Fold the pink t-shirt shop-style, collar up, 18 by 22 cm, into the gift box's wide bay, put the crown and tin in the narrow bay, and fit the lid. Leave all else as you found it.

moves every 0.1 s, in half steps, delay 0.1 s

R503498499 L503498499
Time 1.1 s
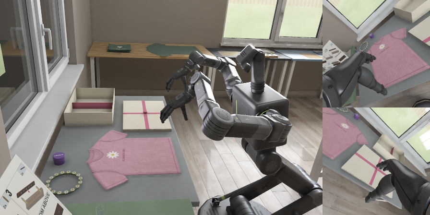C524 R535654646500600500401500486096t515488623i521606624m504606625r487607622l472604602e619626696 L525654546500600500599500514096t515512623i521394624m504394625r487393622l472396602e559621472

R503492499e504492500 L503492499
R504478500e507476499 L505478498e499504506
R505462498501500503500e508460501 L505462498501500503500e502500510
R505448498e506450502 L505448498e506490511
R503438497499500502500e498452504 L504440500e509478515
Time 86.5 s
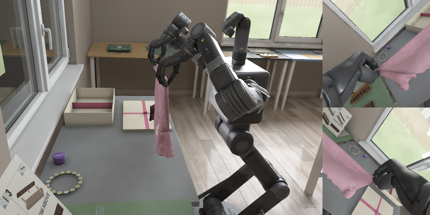C524 R502593572495600498405494469000t517548621i520560626m504555624r488552622l473554609e519576654 L513592502494600500600506497000t515457622i520441625m504442625r487447622l473446609e560580432

R514490502 L516492503
hold
hold
hold
hold
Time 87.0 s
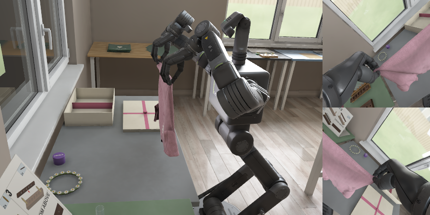C524 R505591573495600499405495469000t517548621i520560626m504555624r488552622l473554609e521573654 L516591502495600500600505497000t515457622i520441625m504442625r487447622l473446609e561579432

hold
R501500503
hold
hold
hold
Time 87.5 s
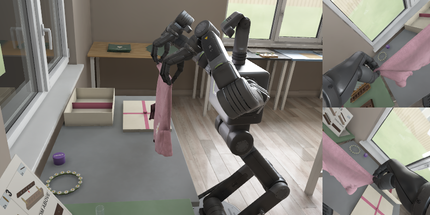C524 R505591573495600499405495469000t517548621i520560626m504555624r488552622l473554609e521573654 L516591502495600500600505497000t515457622i520441625m504442625r487447622l473446609e561579432

hold
hold
hold
hold
hold
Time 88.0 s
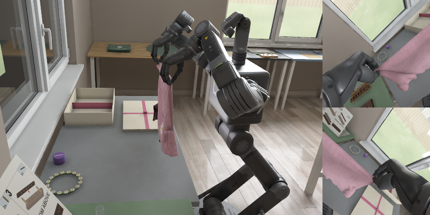C524 R505591573495600499405495469000t517548621i520560626m504555624r488552622l473554609e521573655 L516591502495600500600505497000t515457622i520441625m504442625r487447622l473446609e561579432

hold
hold
hold
hold
hold
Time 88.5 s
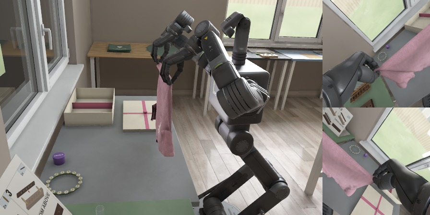C524 R505591573495600499405495469000t517548621i520560626m504555624r488552622l473554609e521573655 L516591502495600500600505497000t515457622i520441625m504442625r487447622l473446609e561579432

hold
hold
hold
hold
hold
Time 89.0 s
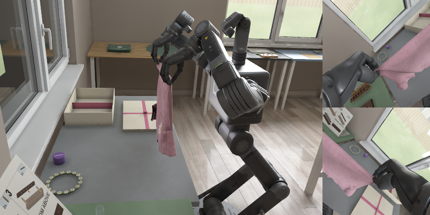C524 R505591573495600499405495469000t517548621i520560626m504555624r488552622l473554609e521573655 L516591502495600500600505497000t515457622i520441625m504442625r487447622l473446609e561579432

hold
hold
hold
hold
hold
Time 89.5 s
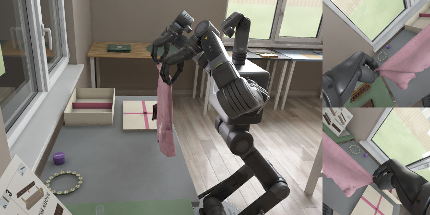C524 R505591573495600499405495469000t517548621i520560626m504555624r488552622l473554609e521573655 L516591502495600500600505497000t515457622i520441625m504442625r487447622l473446609e561579432

hold
hold
hold
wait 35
R483498499 L481500498
R462500497 L461500494
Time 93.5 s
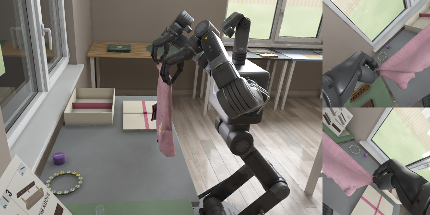C524 R505591573495600499405495469000t517548621i520560626m504555624r488552622l473554609e521573655 L516591502495600500600505497000t515457622i520441625m504442625r487447622l473446609e561579432

R440502492 L442500492
R430502489 L432500490
R422500488 L422500488
R418500488 L416500487
R412500488e485508480 L412500486
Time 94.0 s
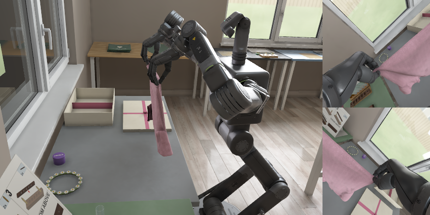C524 R489592571496600499405496469000t517548621i520560626m504555624r488552622l473554609e517577651 L500591500495600500600505497000t515457622i520441625m504442625r487447622l473446609e554581435

R407500488 L408500486
R407500488 L408500486
R408500486 L407500488e467502525
R411500485 L410500487e469500526
R414500487 L414500487e468498529
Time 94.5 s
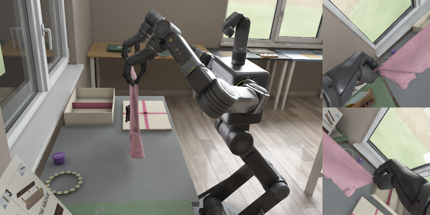C524 R466592567496600499405496469000t517548621i520560626m504555624r488552622l473554609e512579643 L476592496496600500600504496000t515457622i520441625m504442625r487447622l473446609e546582441

R422500490 L422500488e467500531
R428500490 L430500491e469502530
R439502491 L439500491e472500529
R451502492 L450500494
R465502496 L465502496
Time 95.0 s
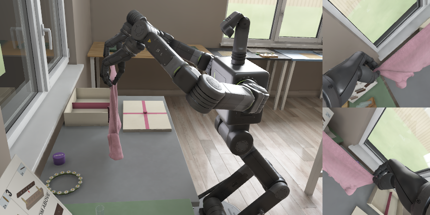C524 R448593565496600499405496469000t517548621i520560626m504555624r488552622l473554609e509579636 L459593494495600500600505496000t515457622i520441625m504442625r487447622l473446609e540582448

R479502498 L479504498
R494506499499500502500 L494506499
R504510500 L504510502
R512518503 L512516503
R515524505 L514524502
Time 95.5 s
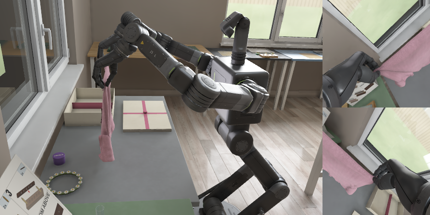C524 R443595564495600499405495469000t517548621i520560626m504555624r488552622l473554609e507580634 L454595493495600500600505497000t515457622i520441625m504442625r487447622l473446609e537583450

R520530504 L519530502
R521534502 L523534503
R524538504 L524538504
R526540505e505514524 L526538505
R526538505 L526540505
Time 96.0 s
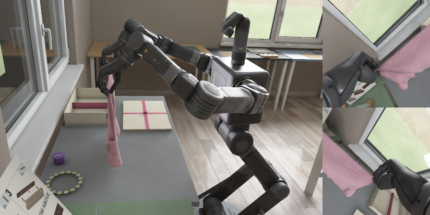C524 R448604565495600499405495469000t517548621i520560626m504555624r488552622l473554609e508586640 L458604494495600500600505497000t515457622i520441625m504442625r487447622l473446609e540589444

R526536505 L526536505
R528538506 L528538506
R531540505501498498500 L531538505501502498500e517514481
R534540506 L535542504
R541544507501498498500 L541544507501502498500
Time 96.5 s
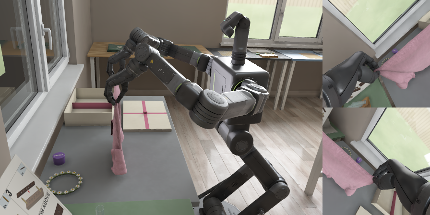C524 R453613566495600499405495469000t517548621i520560626m504555624r488552622l473554609e509589644 L464613495495600500600505496000t515457622i520441625m504442625r487447622l473446609e543592440

R545546507501498498500 L544548508499502497500
R549548508 L547548507
R551550509501498498500 L551548509499502497500
R551550509501498498500 L553550508501502498500
R553552508 L553550508501502498500
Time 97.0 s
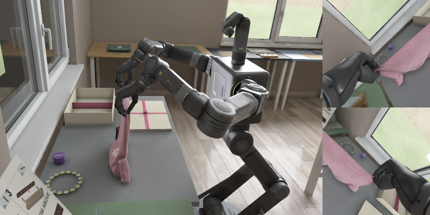C524 R465626567497600499406496467000t517548621i520560626m504555624r488552622l473554609e512596652 L476626497497600500600503494000t515457622i520441625m504442625r487447622l473446609e550599434

R555552509501498498500 L555552509501502498500
R555550509499496497500e513518521 L555550509
R555550509e513518521 L555550509499502497500
R552548510501498498500e512516518 L553548508499504497500e523514486
R552546510501498498500 L551546509e523512488
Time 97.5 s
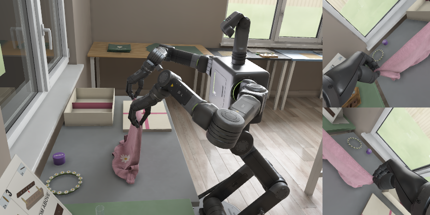C524 R477638569498600499406497465000t517548621i520560626m504555624r488552622l473554609e514600656 L488638498497600500600503493000t515457622i520441625m504442625r487447622l473446609e556603430

R549542508501498498500 L549542508501502498500
R545540507501498498500 L547540507501502498500
R542538508502498496500 L542538508
R539534506 L537534505499502497500
R533528505501498498500 L533528505
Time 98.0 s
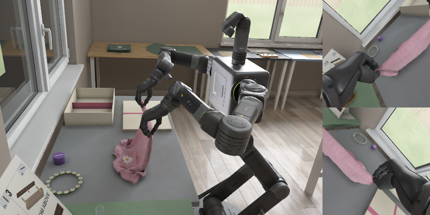C524 R489649571499600500407499464000t517548621i520560626m504555624r488552622l473554609e516605660 L499649500499600500600501491000t515457622i520441625m504442625r487447622l473446609e561607427

R524522504 L526522505501502498500
R515512505 L516512503
R508504501
hold
hold
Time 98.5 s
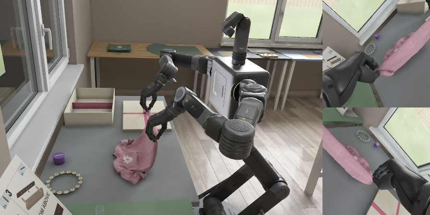C524 R494654571500600500407500463000t517548621i520560626m504555624r488552622l473554609e517607661 L504654500500600500599500490000t515457622i520441625m504442625r487447622l473446609e563609426

hold
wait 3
R502484501 L502486501
R502470501 L502470501
R502456501 L502456501
R502452501 L504450502500498500500
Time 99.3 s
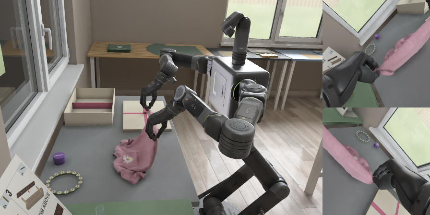C524 R494651571500600500407500463000t517548621i520560626m504555624r488552622l473554609e517606660 L504651500500600500599500490000t516457622i520441625m504442625r487447622l473446609e563608426

R502446501500502500500 L504446502
R502442501 L504442502
R504436502500502500500e500462496 L502438501498498499500e492464503
R504434502e501460494 L502434501
R504432500e499464493 L502432501
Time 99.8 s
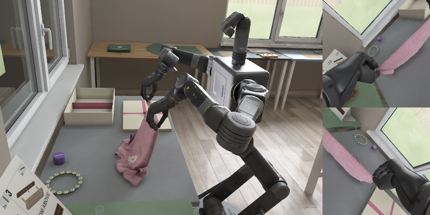C524 R494639571500600500407500464000t517548621i520560626m504555624r488552622l473554609e517600660 L505638501500600500600500491000t515457622i520441625m504442625r487447622l473446609e562602427

R504434500500502500500 L504434502500498500500
R504436502 L504436500
R504434502 L504434500
R504438502 L504438502
R506440501500502500500e502466494 L506440502500498500500
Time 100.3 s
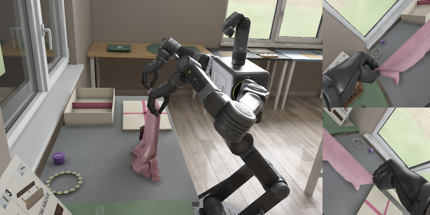C524 R494623572500600500406500465000t517548621i520560626m504555624r488552622l473554609e517592658 L505622500500600500600500492000t515457622i520441625m504442625r487447622l473446609e560595428

R508442501e505462493 L508442501
R510440502500502500500e506462492 L512440503500498500500
R516438503500502500500e504468491 L516438503500498500500
R522436505500502500500 L523436503
R526436505500502500500 L526434505500498500500
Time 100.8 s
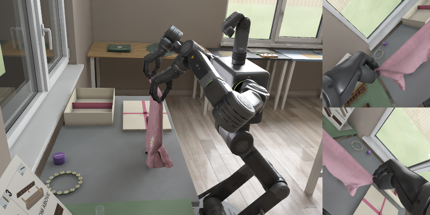C524 R496608572500600500406500466000t517548621i520560626m504555624r488552622l473554609e518583656 L507608501500600500600500494000t515457622i520441625m504442625r487447622l473446609e559588430

R531440505 L530440506500498500500
R533444505500502500500 L533444505
R533452505 L533454505500498500500
R533464505500502500500 L533464505
R533476505500502500500e518470504 L531476505500496500500
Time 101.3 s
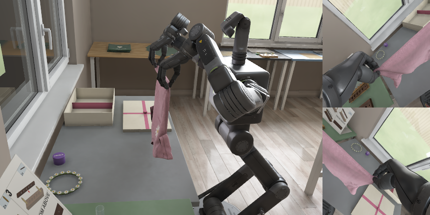C524 R504593573500600500405500468000t517548621i520560626m504555624r488552622l473554609e520574654 L515593502500600500600500496000t515457622i520441625m504442625r487447622l473446609e559580433

R530488506e523470508 L531486505
R530494506e523474512 L531494505
R533498505 L533498505
R533498505 L533500505e515490496
R534500506 L534498506e524482495
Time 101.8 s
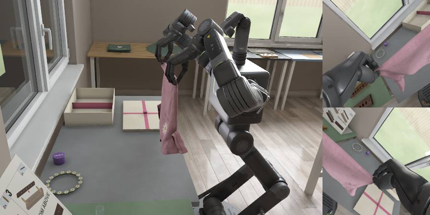C524 R511591574500600500405500469000t517548621i520560626m504555624r488552622l473554609e524569656 L522591503500600500600500497000t515457622i520441625m504442625r487447622l473446609e560578432

R534498506 L534498506e529480493
R534498506 L534498506e524484495
R533498505 L533498505e517490496
R533500505 L533498505
R531500505 L531500505
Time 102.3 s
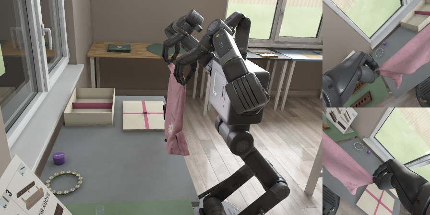C524 R519591575500600500405500469000t517548621i520560626m504555624r488552622l473554609e525567656 L530591504500600500600500497000t515457622i520441625m504442625r487447622l473446609e566574431

R528498506 L529498504
R524498504 L524498504
R520498504 L520498504
R516500503 L516500503
R510500502 L510498502
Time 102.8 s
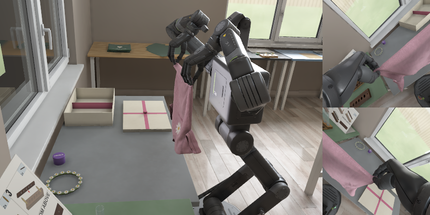C524 R526591576500600500405500469000t517548621i520560626m504555624r488552622l473554609e527565657 L537591505500600500600500497000t515457622i520441625m504442625r487447622l473446609e568572431

hold
R500498500
hold
hold
hold
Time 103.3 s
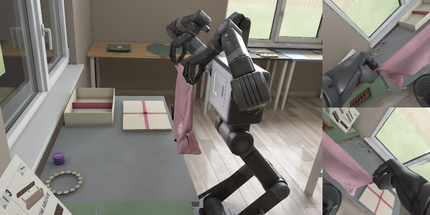C524 R527591576500600500405500469000t517548621i520560626m504555624r488552622l473554609e527565657 L538591505500600500600500497000t515457622i520441625m504442625r487447622l473446609e568572431

hold
L497500501
hold
hold
hold
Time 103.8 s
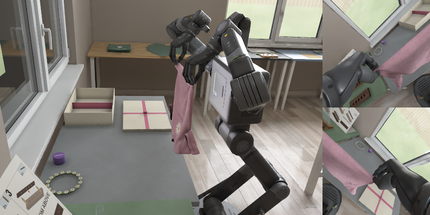C524 R527591576500600500405500469000t517548621i520560626m504555624r488552622l473554609e527565657 L538591505500600500600500497000t515457622i520441625m504442625r487447622l473446609e568572431

hold
hold
hold
hold
hold
hold
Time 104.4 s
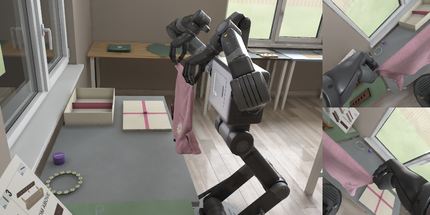C524 R527591576500600500405500469000t517548621i520560626m504555624r488552622l473554609e527565657 L538591505500600500600500497000t515457622i520441625m504442625r487447622l473446609e568572431

hold
hold
hold
hold
hold
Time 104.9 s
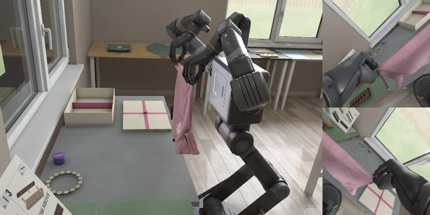C524 R527591576500600500405500469000t517548621i520560626m504555624r488552622l473554609e527565657 L538591505500600500600500497000t515457622i520441625m504442625r487447622l473446609e568572431

hold
hold
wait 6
R500506500 L502506501
R500516500 L502516501
R502524501 L502524501
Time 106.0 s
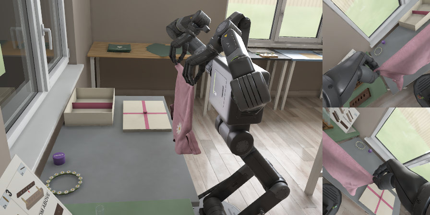C524 R527592576500600500405500469000t517548621i520560626m504555624r488552622l473554609e527565657 L538592505500600500600500497000t515457622i520441625m504442625r487447622l473446609e568572431

R501526503 L500526500
R497526501 L498526499
R494526499 L494526499
R486526498 L486526498
R479526498 L479524498
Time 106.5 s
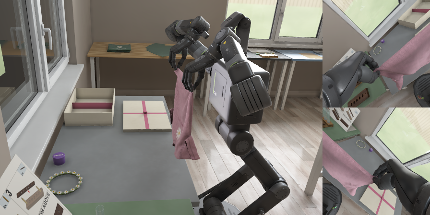C524 R527599576500600500405500469000t517548621i520560626m504555624r488552622l473554609e526568657 L537599505500600500600500497000t515457622i520441625m504442625r487447622l473446609e569575430

R473526497 L473526497
R471526496 L471526496
R467526496 L467526495
R465526496 L465526496
R465528496 L465528496
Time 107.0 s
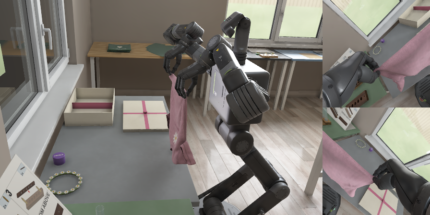C524 R519606575500600500405500469000t517548621i520560626m504555624r488552622l473554609e523574658 L530606504500600500600500497000t515457622i520441625m504442625r487447622l473446609e566581428

R467528496 L467530496
R467530496 L467530495
R467532495 L467530495
R467534495e495518502 L467532496
R467534496 L467534496
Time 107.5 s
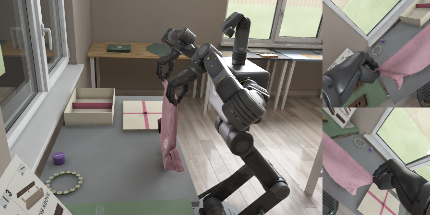C524 R511613574500600500405500469000t517548621i520560626m504555624r488552622l473554609e521579659 L522613503500600500600500497000t515457622i520441625m504442625r487447622l473446609e565585428

R464536497 L465536496
R463538495499500502500 L463536495499500502500e497516497
R461538494 L461538494
R461538494 L461538494
R459540495 L461540494
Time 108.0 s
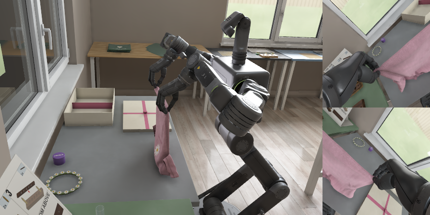C524 R502623573500600500405500469000t517548621i520560626m504555624r488552622l473554609e519585659 L513623502500600500600500497000t515457622i520441625m504442625r487447622l473446609e563590427

R459540495 L459540495
R459540495 L459540495
R459540495 L459542495
R459540493499500502500 L459540493501500503500
R459542493 L459540493
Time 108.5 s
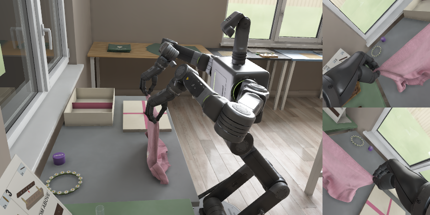C524 R492633571500600500405500469000t517548621i520560626m504555624r488552622l473554609e517592659 L502633500500600500600500497000t515457622i520441625m504442625r487447622l473446609e560596428

R459542493 L459540493
R459542495 L459542493
R460540496 L459542495
R461540494 L459540495
R461540494e492518492 L461540494
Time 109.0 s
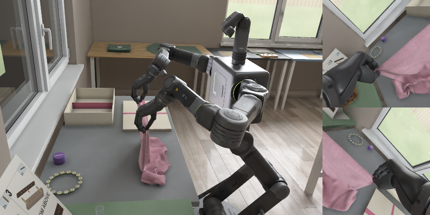C524 R481644570499600500405499469000t517548621i520560626m504555624r488552622l473554609e515599657 L492644499499600500600501497000t515457622i520441625m504442625r487447622l473446609e557602429

R461540494e493516491 L463540495499500502500e486514507
R463540495499500502500e493518491 L463540495e485512509
R461540494e492520488 L461540494
R460546496 L461544494
R459546495 L459544495501500503500
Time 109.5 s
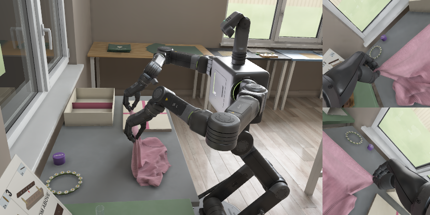C524 R471654568499600500405499469000t517548621i520560626m504555624r488552622l473554609e513603654 L482654497499600500600501497000t515457622i520441625m504442625r487447622l473446609e554606431

R459546495499500502500 L457546494
R458546492 L457546494
R457546494 L459546495
R459546495499502502500 L459546493499500502500
R462544497 L461544494
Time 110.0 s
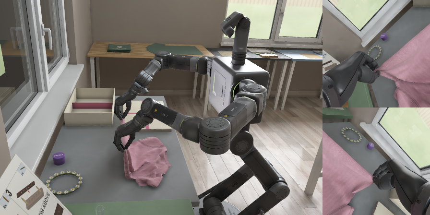C524 R460667567499600499405498469000t517548621i520560626m504555624r488552622l473554609e511610650 L471666496498600500600502496000t515457622i520441625m504442625r487447622l473446609e549611435

R465540496e493518482 L464540493
R467538495499500502500e492514479 L467536496
R469532495 L471534496
R476528496 L476528496
R481524498499500502500 L480522496
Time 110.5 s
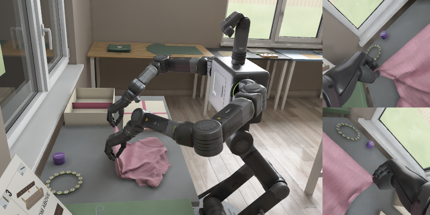C524 R451677565498600499405498469000t517548621i520560626m504555624r488552622l473554609e508615645 L461677494498600500600502496000t515457622i520441625m504442625r487447622l473446609e544617440

R489512500 L489512500
L497502501499500502500
hold
hold
hold
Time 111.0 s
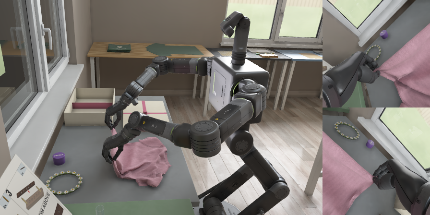C524 R449679565497600499405497469000t517548621i520560626m504555624r488552622l473554609e508616644 L459679494497600500600503496000t515457622i520441625m504442625r487447622l473446609e544618440

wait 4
R494506499 L494504499
R482514501 L482514501
R471522501 L471524501e480506520
R464526502 L465528500
R462530501 L461528498
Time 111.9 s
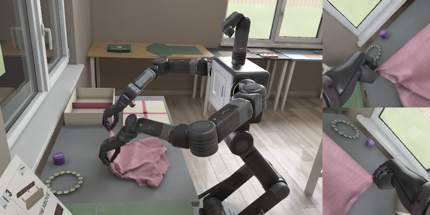C524 R445682565497600499405497469000t517548621i520560626m504555624r488552622l473554609e508618642 L455682494497600500600503496000t515457622i520441625m504442625r487447622l473446609e542619443

R462530503 L461530500
R462530503 L461530500
R461528500 L462528501
R463526499 L464524502
R469520502 L469520502
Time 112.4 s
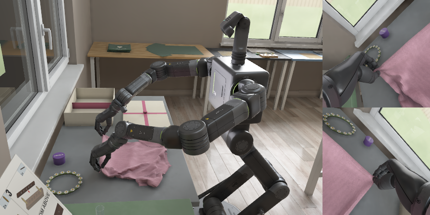C524 R435690565497600499405497469000t517548621i520560626m504555624r488552622l473554609e506622636 L445690494497600500600503496000t515457622i520441625m504442625r487447622l473446609e536623450

R473514501501500503500e493504475 L472516499501500503500
R477512503 L477512499
R478510499 L478510499
R478510499499500502500 L480508502
R480510500 L480510500499498502500
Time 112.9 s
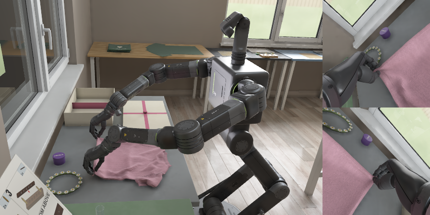C524 R428695566497600499405497469000t517548621i520560626m504555624r488552622l473554609e505624630 L438694494496600501600504496000t515457622i520441625m504442625r487447622l473446609e532626456

R482508501499500502500 L480510500
R482506501 L482508501499500502500
R483506499499500502500 L484506502
R485506500 L487504499499500502500
R488506502 L487504499
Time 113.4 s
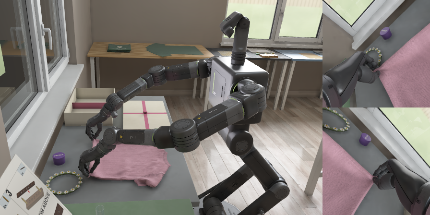C524 R423697566496600499405495469000t517548621i520560626m504555624r488552622l473554609e504626625 L433697494496600500600504497000t515457622i520441625m504442625r487447622l473446609e530628461

R491504500 L489502500
R491502500 L491502500
Le493496510
hold
hold
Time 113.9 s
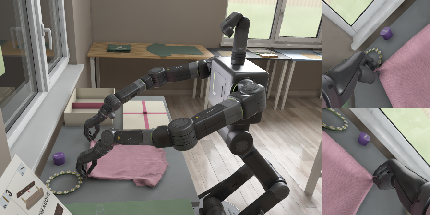C524 R420699565496600498405495469000t517548621i520560626m504555624r488552622l473554609e504627622 L431698494495600500600505497000t515457622i520441625m504442625r487447622l473446609e528628465

hold
L502498501
hold
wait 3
R504496502497500512500 L504496500500504509500
R504496500493500521500 L505496498501506518500
